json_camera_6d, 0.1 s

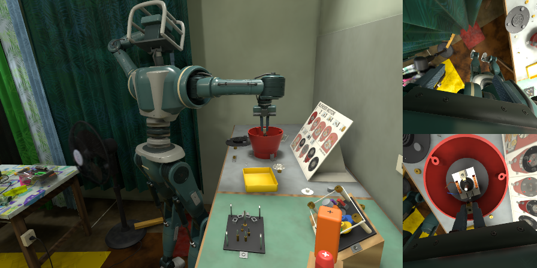R 330 -28 1231, 8 95 31, 95 1 -30, 14. L -211 -424 1441, 8 95 30, 68 17 -71, 110. Base. Camera 541, -8 -95 -30
{"right": {"position": [0.330, -0.028, 1.231], "rotation": [0.285, -0.318, 0.904, 0.955, 0.012, -0.297], "gripper": 0.014}, "left": {"position": [-0.211, -0.424, 1.441], "rotation": [0.726, -0.265, 0.635, 0.683, 0.169, -0.710], "gripper": 0.110}, "base": [0.000, 0.000, 0.000]}

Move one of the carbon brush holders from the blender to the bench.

{"right": {"position": [0.306, -0.020, 1.186], "rotation": [0.485, -0.309, 0.818, 0.871, 0.088, -0.483], "gripper": 0.011}, "left": {"position": [-0.212, -0.424, 1.440], "rotation": [0.726, -0.266, 0.635, 0.683, 0.170, -0.710], "gripper": 0.110}, "base": [0.000, 0.000, 0.000]}
